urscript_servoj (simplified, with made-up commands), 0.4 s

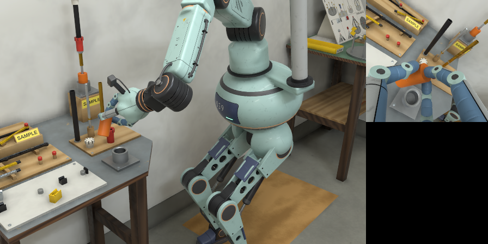R joints -37 50 71 -66 86 -136, 556 172 161, 35 -81 -46, -92 -38 -2, 16, tips 0 -23 146, 2 1 144, -21 11 145. Torso joints 196. Camera 934 1225 669, -45 -78 -44, -86 50 0
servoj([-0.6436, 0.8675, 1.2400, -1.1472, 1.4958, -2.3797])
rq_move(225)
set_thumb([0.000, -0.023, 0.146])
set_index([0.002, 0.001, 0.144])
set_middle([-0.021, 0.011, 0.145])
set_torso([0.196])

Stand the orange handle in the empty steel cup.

servoj([-0.6800, 0.8921, 1.3144, -1.2545, 1.5024, -2.5288])
rq_move(252)
set_thumb([0.000, -0.009, 0.139])
set_index([-0.010, -0.007, 0.136])
set_middle([-0.005, -0.003, 0.135])
